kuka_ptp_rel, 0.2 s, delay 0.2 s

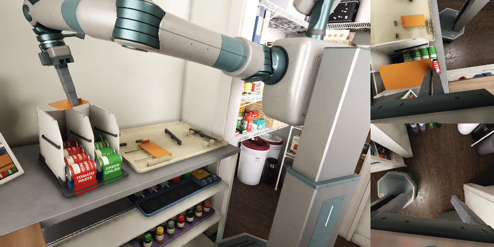R joints 21 109 -54 139 -102 56 -140, 278 -496 144, 0 0 -100, 0 -100 0, 128. L joints 68 108 -67 71 -72 103 77, 228 811 304, -2 -26 -97, -94 -33 11, 5. Torso joints 764. Base. Camera -527 752 467, 87 -40 -29, -39 -92 10

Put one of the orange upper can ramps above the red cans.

L: PTP_REL {A1 -0.02, A2 -0.03, A3 -0.09, A4 -0.03, A5 0.04, A6 -0.10, A7 -0.04}
L: GRIP(0.0)
